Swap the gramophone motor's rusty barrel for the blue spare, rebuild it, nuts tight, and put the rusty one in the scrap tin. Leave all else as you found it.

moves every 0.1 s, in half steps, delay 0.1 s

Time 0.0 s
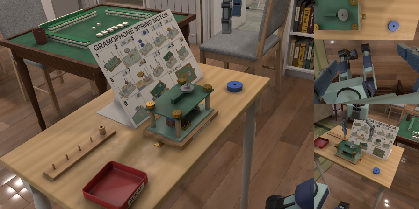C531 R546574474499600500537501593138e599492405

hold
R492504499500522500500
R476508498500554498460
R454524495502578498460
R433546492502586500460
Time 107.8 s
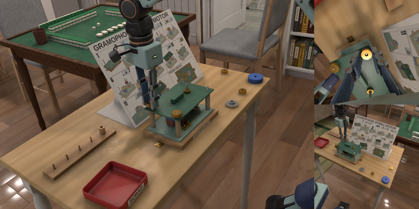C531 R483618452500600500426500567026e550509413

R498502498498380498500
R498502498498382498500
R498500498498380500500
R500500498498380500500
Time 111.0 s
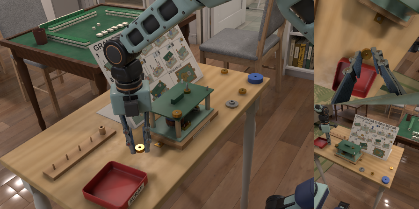C531 R475635418500600500600500497026e540519380

R497538492500578502500
R500532498500546502500
R500520500500522502500
R500512498
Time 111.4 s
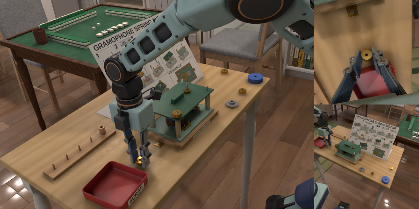C531 R474643415500600500581500442026e536526374

hold
hold
R500500500
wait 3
R500500500500500500516
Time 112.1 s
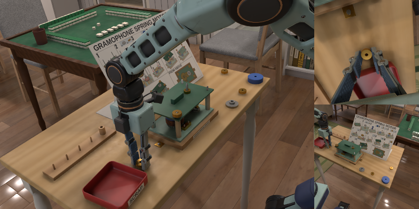C531 R474644415499600500579501439026e535526374

hold
hold
hold
hold
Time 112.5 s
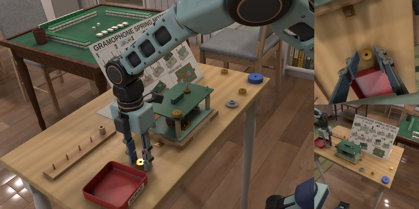C531 R474644415499600500579501439042e535526374

hold
R500482500
R500462498500502498500
R502444500500510500500
R504432506500522500500
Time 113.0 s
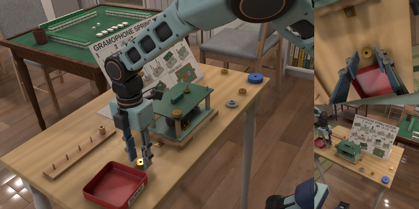C531 R474640415500600500579500439042e537524374

R519422515500538500500
R536416528500552500500
R555426540500558500500
R566440552500560500500
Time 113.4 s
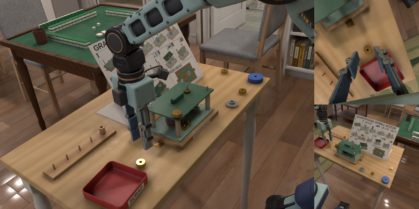C531 R478624418500600501560501420042e544517373

R574458557500558500500
R576470559500558498500e524480504
R572486555500558498500e512490501
R557498544500554500500e502498498
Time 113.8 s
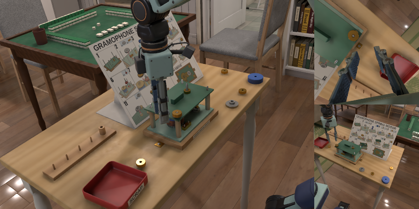C531 R494614431499600500520500402042e553510374

R534508528500544500500e494506494
R515512513500530498500e487512493
R504508504502516498500e492510495
R500502500
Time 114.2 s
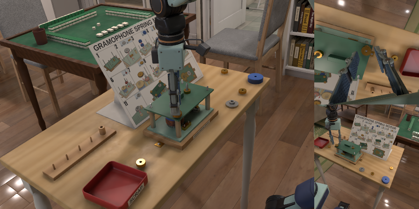C531 R502615437499600500487500401042e552510374

hold
hold
R498504500
R500508500
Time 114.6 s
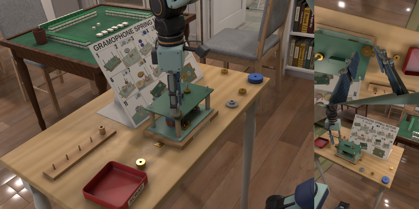C531 R502615437500600500485500401042e552511373

R500514500
R500516500
R500518500
R500516500
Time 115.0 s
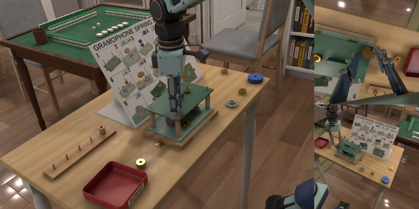C531 R502618437500600500485500401042e551512373

hold
hold
R500500500
hold
R500500498500500500474
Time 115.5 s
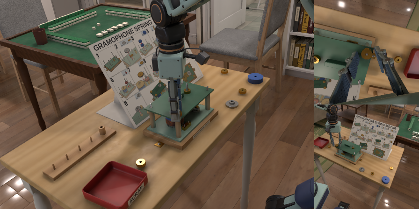C531 R502620437500600500485500401042e550512373

hold
R500500500
hold
hold
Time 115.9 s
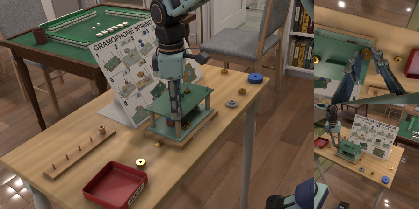C531 R502619437500600501485500401026e550512373

hold
hold
hold
R500500500498450498500
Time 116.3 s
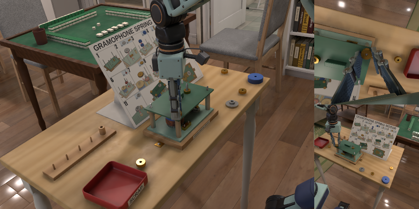C531 R502619437500600501485500401026e550512373

R500502500498400498500
R500502500498380498500
R500502500498380498500
R500502500498382498500e521480539
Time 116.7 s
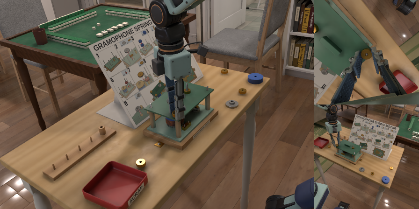C531 R502619437500600501552501415026e554508380

R500502502498380498500
R498502502498382498500
R498502502498380498500
R498504502498380498500
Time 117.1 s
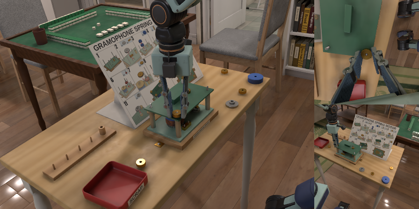C531 R502619437500600501599500487026e559503388

R498504502498380498500e508492528
R496504502498380498500
R496504500500380498500
R496504500500382498500
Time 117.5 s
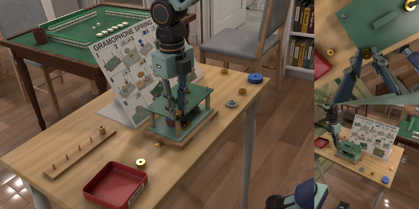C531 R502619437500600500571500570026e562501395

R496504500500380498500
R496504500500378500500
R496504500500380500500
R496504498498380500500e503500514
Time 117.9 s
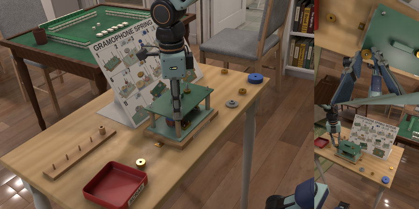C531 R502619437500600500489500599026e564500401

R496504498498380498500
R496504498498380498500
R496504498498380500500
R496504496498380500500
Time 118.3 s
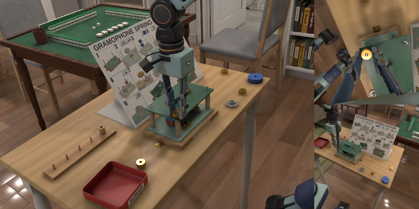C531 R502619438500600501416500554026e566499404

R496504496498380498500
R496506496498380498500
R498504496498382498500
R498504496498380498500
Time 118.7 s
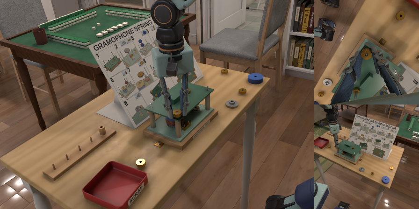C531 R502619438500600501406500467026e567499408

R498506496498390498511e499502510
R498506496498430498500
R498504498498480500500
R500500502500544500500
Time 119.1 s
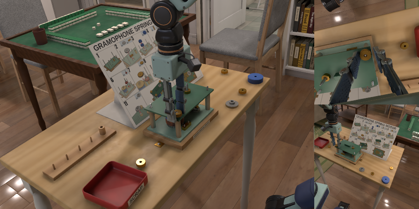C531 R501619437500600500444500417037e568499410

R502500502500594500500
R500500498500616500500
R500500500500620502500
R500500502502622502500
